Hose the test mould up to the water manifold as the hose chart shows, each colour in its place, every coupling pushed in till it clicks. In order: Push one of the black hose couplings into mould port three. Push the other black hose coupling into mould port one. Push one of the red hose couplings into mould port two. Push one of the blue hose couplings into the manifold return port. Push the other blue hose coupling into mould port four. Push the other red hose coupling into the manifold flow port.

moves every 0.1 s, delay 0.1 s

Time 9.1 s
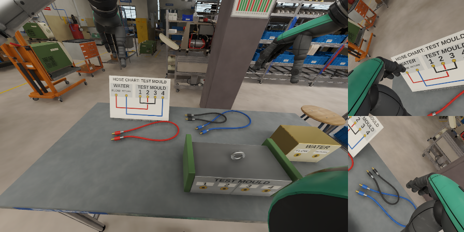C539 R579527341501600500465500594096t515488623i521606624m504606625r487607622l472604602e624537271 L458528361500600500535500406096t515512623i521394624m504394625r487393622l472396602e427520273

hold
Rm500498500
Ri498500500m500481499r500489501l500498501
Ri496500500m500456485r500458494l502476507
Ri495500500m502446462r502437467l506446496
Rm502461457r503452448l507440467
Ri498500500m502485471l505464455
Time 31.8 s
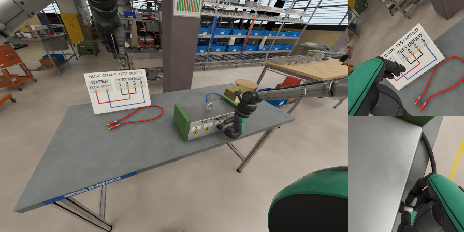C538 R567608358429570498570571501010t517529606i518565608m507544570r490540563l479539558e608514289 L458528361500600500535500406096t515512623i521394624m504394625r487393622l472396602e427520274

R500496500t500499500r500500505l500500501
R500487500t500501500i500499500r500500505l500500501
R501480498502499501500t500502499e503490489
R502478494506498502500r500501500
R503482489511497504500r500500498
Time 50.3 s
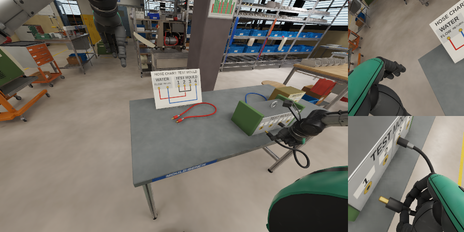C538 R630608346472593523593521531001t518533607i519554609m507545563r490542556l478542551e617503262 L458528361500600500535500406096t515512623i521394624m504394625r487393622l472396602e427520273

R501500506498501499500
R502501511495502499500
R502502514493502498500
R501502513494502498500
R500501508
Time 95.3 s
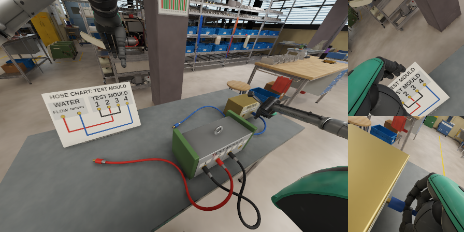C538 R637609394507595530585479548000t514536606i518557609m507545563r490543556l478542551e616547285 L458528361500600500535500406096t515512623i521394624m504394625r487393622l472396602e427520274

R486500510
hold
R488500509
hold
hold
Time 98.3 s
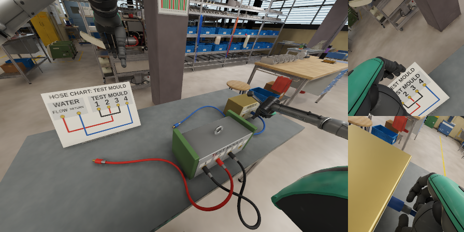C538 R637607394506595530585479548012t517528607i517567607m506543574r490540566l479539559e617546283 L458528361500600500535499406096t515512623i521394624m504394625r487393622l472396602e427520273

R493467490500493501500
R480464484500488502500
R468465478500483503500
R458468474500480503500
R453470473499478503500e509475467
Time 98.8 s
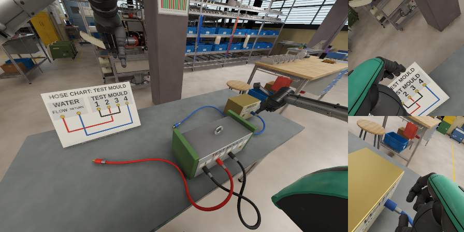C538 R629593387499595531577481561012t517528607i517567608m506543574r490540566l479539559e622536274 L458528361500600499535499406096t515512623i521394624m504394625r487393622l472396602e427520273

R449473473499477504500e506479470
R448475475499476505500
R446479477498476504500
R444482480498475504500
R441487484498474504500
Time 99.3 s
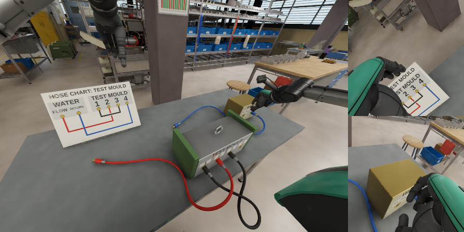C538 R600578373481595525544486589012t517528607i517567607m506543574r490540566l479539559e625524259 L458528361500600500535499406096t515512623i521394624m504394625r487393622l472396602e427520274

R440493488498473504500
R438499493497473504500
R438505498497473504500
R438512502497474503500
R440518506497475503500
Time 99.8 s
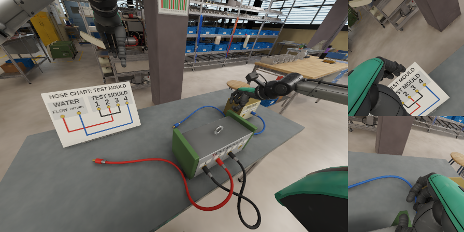C538 R569577368468594508499492600012t517528607i517567607m506543574r490540566l479539559e624530267 L458528361500600500535500406096t515512623i521394624m504394625r487393622l472396602e427520274

R441522509497476503500
R443525512497476502500
R445528514498477501500
R447530516498479501500e466536544
R448532516498480501500e460533542
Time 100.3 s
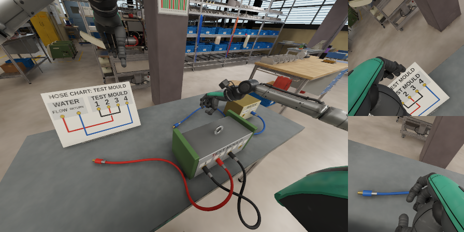C539 R541589372466593489461497592012t517528607i517567608m506543574r490540566l479539559e616546286 L458528361500600500535500406096t515512623i521394624m504394625r487393622l472396602e427520273

R451532516498481501500e456530538
R461533513498484500500e459525530
R473531510499488500500
R486524505500494500500
R495516502501498500500
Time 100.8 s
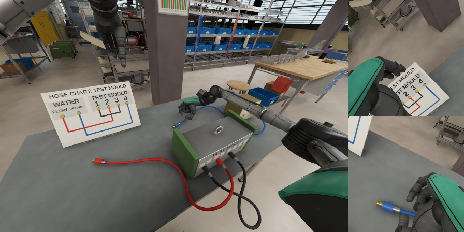C539 R519606379471592473433500574012t517528607i517567608m506543574r490540566l479539559e594561303 L458528361500600500535499406096t515512623i521394624m504394625r487393622l472396602e428520273

R500507500
hold
R501499500500500500500
hold
hold
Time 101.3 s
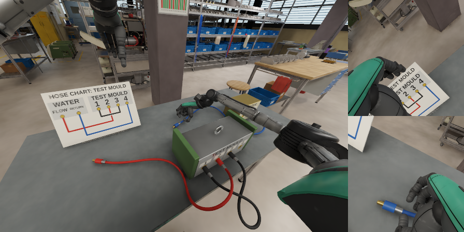C539 R518609379471592474433500574012t517528607i517567607m506543574r490540566l479539559e593562304 L458528361500600500535500406096t515512623i521394624m504394625r487393622l472396602e427520273

hold
hold
R497506499
R493513499
R492519498
R494519498
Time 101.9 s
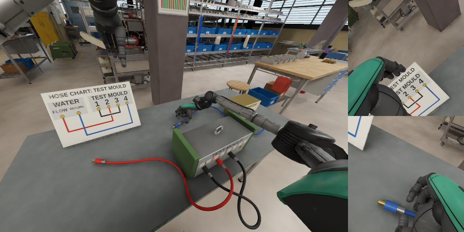C539 R516614379471592473433500574012t517528607i517567608m506543574r490540566l479539559e592564304 L458528361500600500535500406096t515512623i521394624m504394625r487393622l472396602e427520273

R497516499
R499511500
R500506499
hold
hold
